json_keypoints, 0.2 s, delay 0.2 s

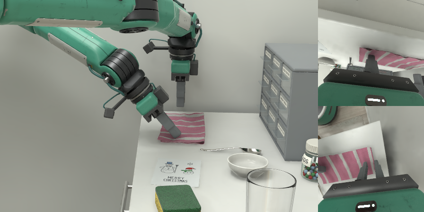R 808 -101 49, 6 3 -100, 76 64 6, 21. L 672 -211 17, 47 -45 -76, 69 72 0, 0. Camera -222 -1051 440, 68 68 -28, 71 -70 2
{"right": {"points": [800.8, -104.5, 168.5, 791.8, -114.0, 47.5, 823.3, -87.4, 50.1]}, "left": {"points": [615.0, -156.8, 108.1, 678.6, -203.8, 17.3, 664.8, -218.3, 17.2]}}

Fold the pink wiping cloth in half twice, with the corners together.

{"right": {"points": [798.8, -104.3, 166.7, 786.4, -116.4, 46.1, 817.7, -89.5, 47.3]}, "left": {"points": [607.4, -162.6, 106.3, 670.7, -209.4, 15.2, 656.5, -224.1, 15.2]}}
